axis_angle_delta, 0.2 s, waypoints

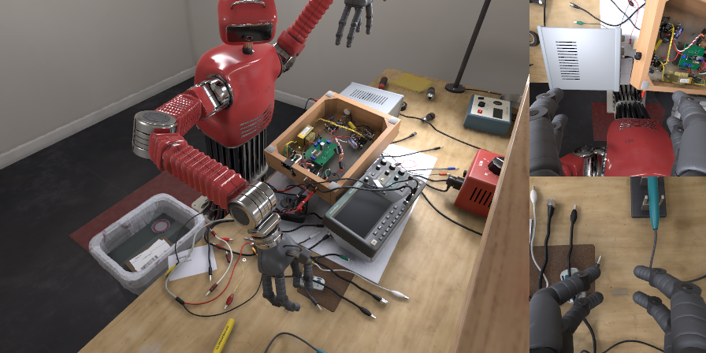R 673 -587 869, 45 0 -89, 1 -100 0, 39, tips 18 -28 147, 18 27 147, -18 27 146, -18 -27 147. L 439 116 1189, 0 0 -100, 0 -100 0, 126, tips 18 74 147, 18 -74 147, -18 -74 147, -18 74 147. Camera 857 -942 1535, -45 62 -64, 81 58 -1

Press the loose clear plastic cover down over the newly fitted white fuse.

right position: 0.0 0.0 -0.1; rotation: -0.20 -0.95 -0.23 0.1; gripper: 3.9; thumb: 0.0 0.0 -0.1; index: 0.0 0.0 0.0; middle: 0.0 0.0 0.0; ring: 0.0 0.0 0.0
left position: 0.0 0.0 0.0
